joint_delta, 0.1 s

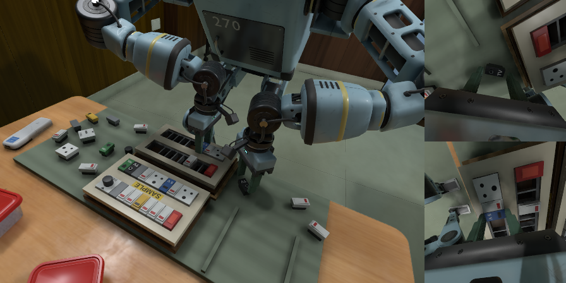R joints 112 7 -106 104 67 -78 12, 383 31 73, 0 -1 -100, 100 0 0, 42. L joints 105 46 -98 116 62 -75 34, 433 192 61, 0 0 -100, -66 -75 0, 52. Torso joints 182. Base. Camera 869 272 519, -72 -31 -62, -47 88 9

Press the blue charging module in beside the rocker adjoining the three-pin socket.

R491499492491489511498489 L498500500497499502497500 B500500500
